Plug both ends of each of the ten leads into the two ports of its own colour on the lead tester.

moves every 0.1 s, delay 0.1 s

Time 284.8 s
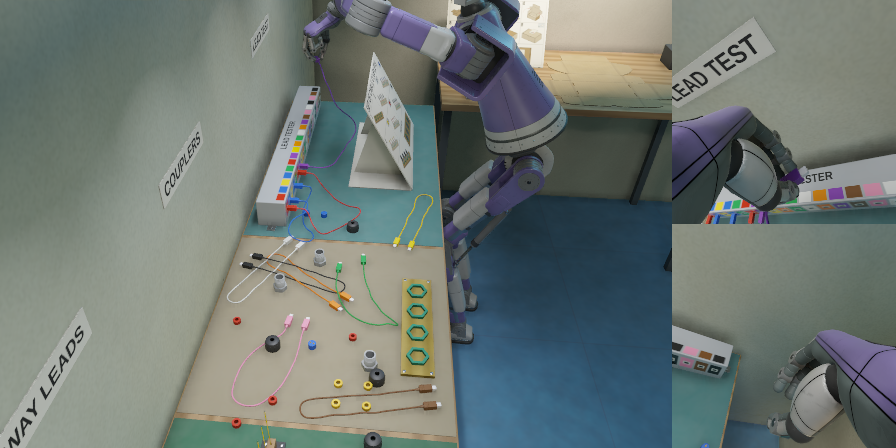C537 R529657755499600501410499544023t515528624i524565625m506566625r490540566e607626794 L484669683499600500593501537008t516465624i524442625m506443624r489457556e517614619

L503550498500465500500e491522532
L503549498499465500500e492525533
L503549498499466500500e495522534
L503549498500466500500e497523529
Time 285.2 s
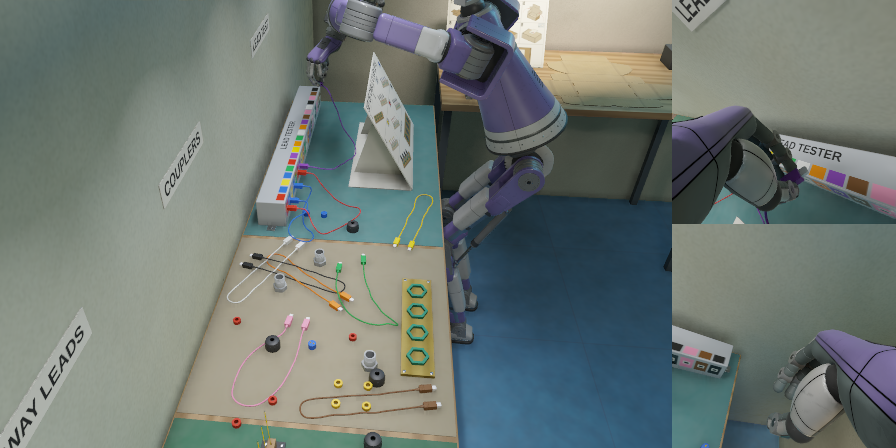C537 R529657755499600501410499544023t515528624i524565625m506566625r490540566e607625794 L485689682500600499565501576008t516465624i524442625m506443624r489457556e514623633

L503550498500466500500
L503549498500469500500
L502546499500475501500
L501542499500484501500
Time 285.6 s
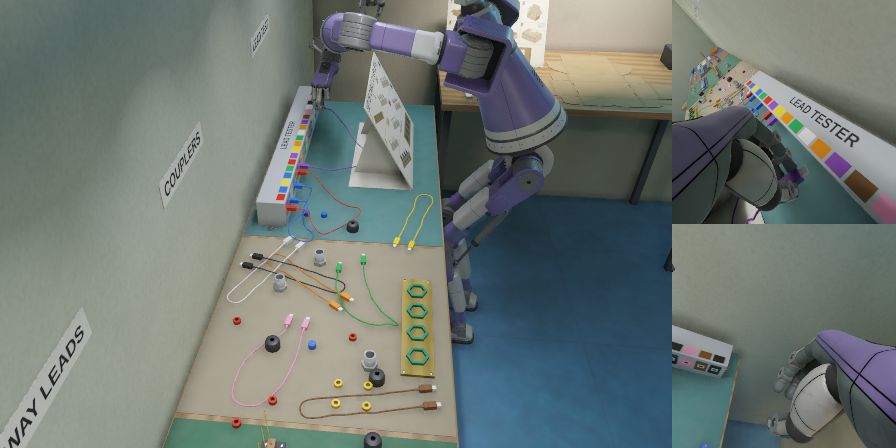C537 R529657755499600501410499544023t515528624i524565625m506566625r490540566e607626794 L486709681500600499524501597008t516465624i524442625m506443624r489457556e513637642

L500535500500493500500
L499530500
L499525500
L497515500
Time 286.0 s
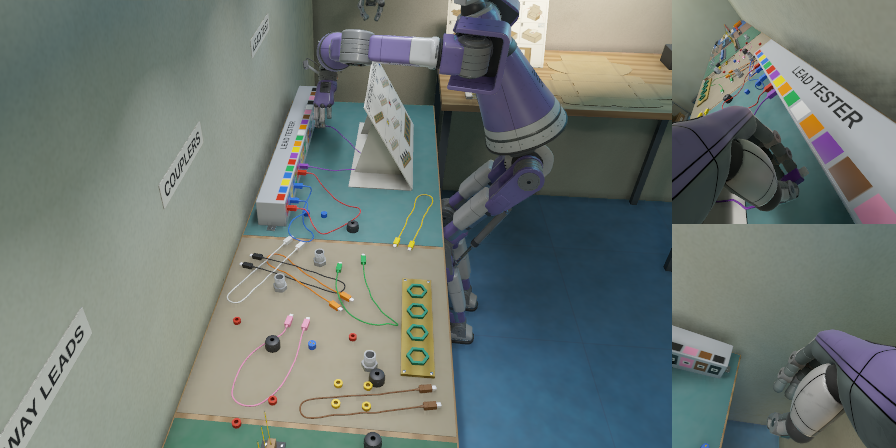C537 R529657755499600501410499544023t515528624i524565625m506566625r490540566e607625794 L486724681500600498514502599008t516465624i524442625m506443624r489457556e514647645

L496505500
hold
hold
hold
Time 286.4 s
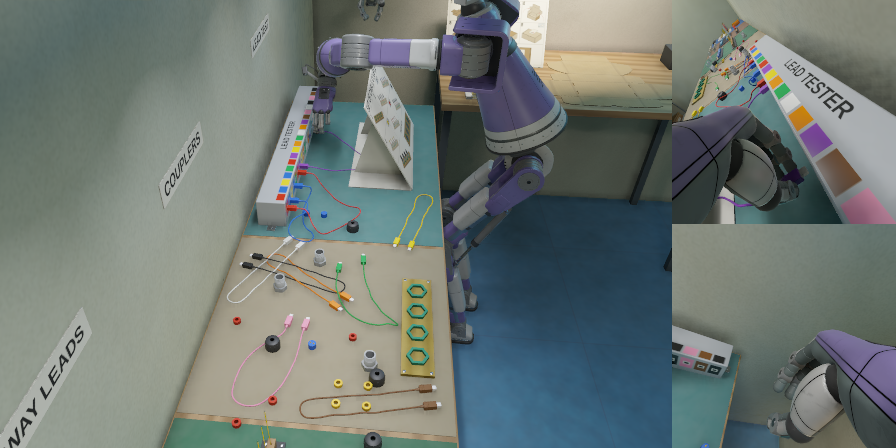C537 R529657755499600501410499544023t515528624i524565625m506566625r490540566e607625794 L485726681500600499514501599008t516465624i524442625m506443624r489457556e514648645

hold
L500499500
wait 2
Lt500481493m500509496
hold
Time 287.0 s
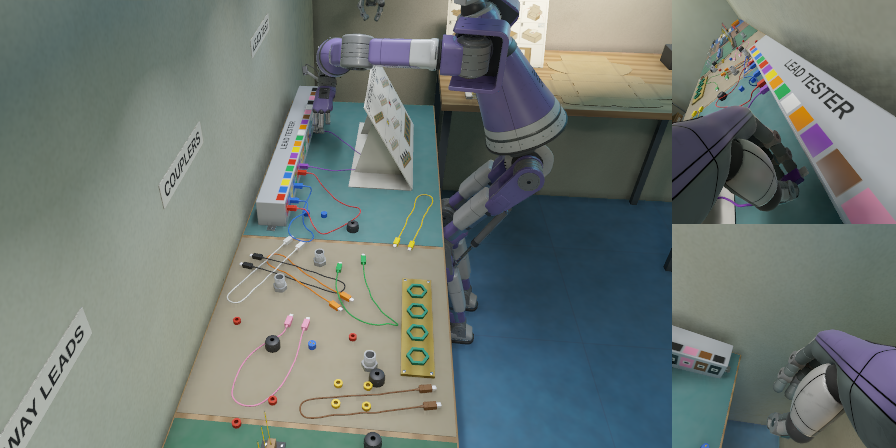C537 R529657755499600501410499544023t515528624i524565625m506566625r490540566e607626794 L485726681500600499514501599008t516465624i524442625m506443624r489457556e514647645

hold
L499500499501499500500
L498500499
L495500500501498500500
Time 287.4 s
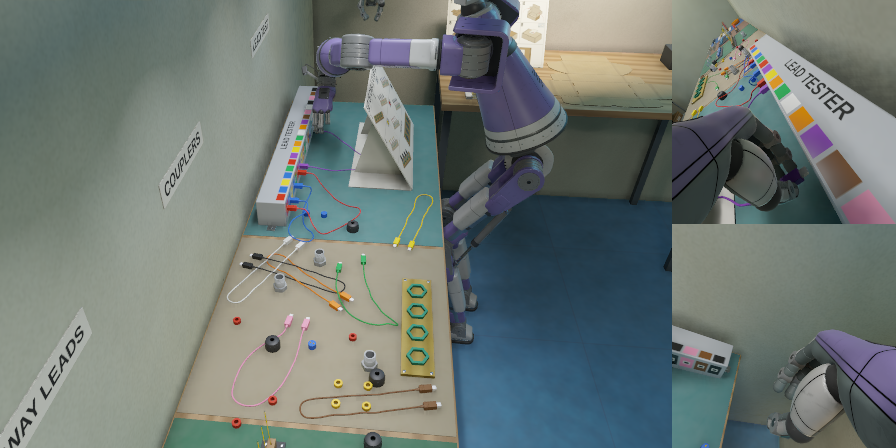C537 R529657755499600501410499544023t515528624i524565625m506566625r490540566e607626794 L485726681500600499514501599008t515465624i524442625m506442625r489457556e514647645

L494501500501498500500
L494501500
L494501500500500501500
L495501501501500505500
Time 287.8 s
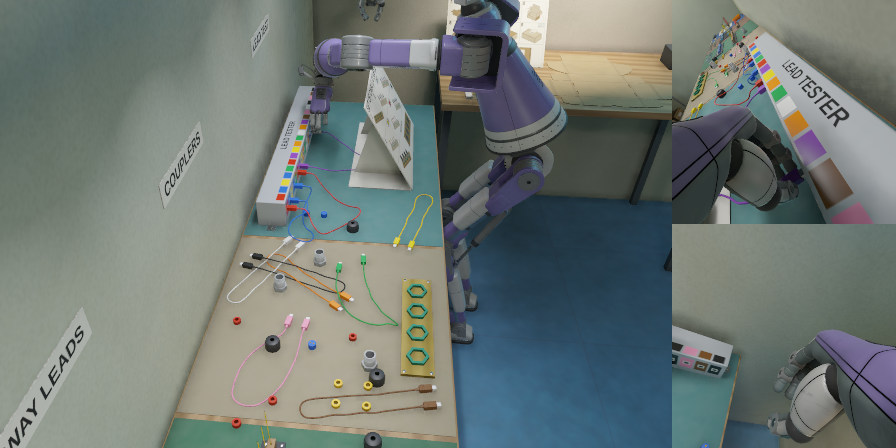C537 R529657755499600501410499544023t515528624i524565625m506566625r490540566e607626794 L482726681500600500512500599008t515465624i524442625m506442625r489457556e514648645

L497502501501500509500
L497501500501500509500
L498501500501500507500
hold
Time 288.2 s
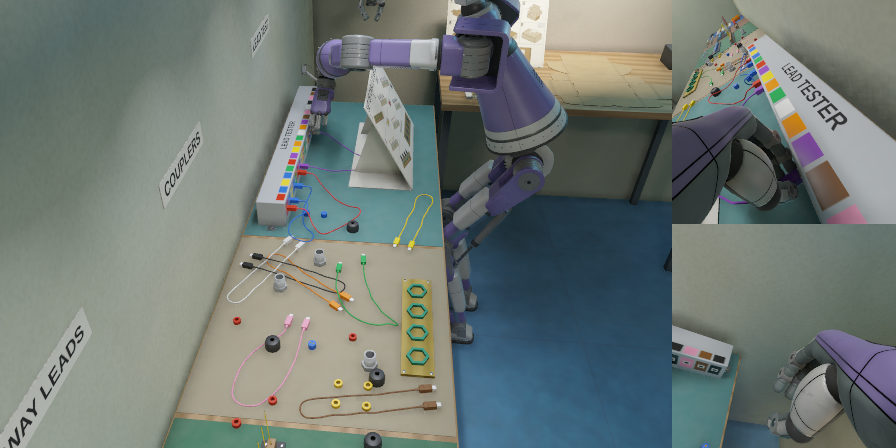C537 R530657755499600501410499544023t515528624i524565625m506566625r490540566e607626794 L481727681489599502512500599008t514465624i524442625m506442625r489457556e514648644

hold
hold
L496499501500500499500t504475490i498511496m499513494
L494499501500500497500t504474489
L491498501499500495500t504473489
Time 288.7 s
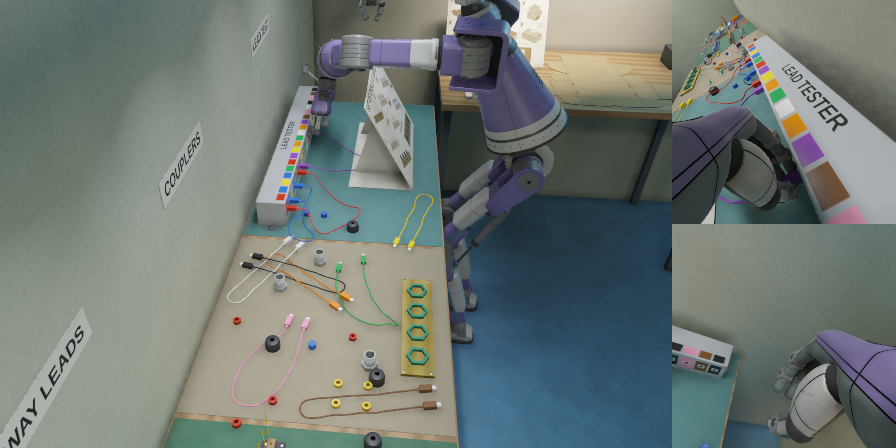C537 R530657755499600501410499544023t515528624i524565625m506566625r490540566e607626794 L481727681490599502512500599007t514465624i524442625m506442625r489457556e514648644

L489498501499500493500
L489498501499500494500
L490498501500500496500t505473488i498512495
hold
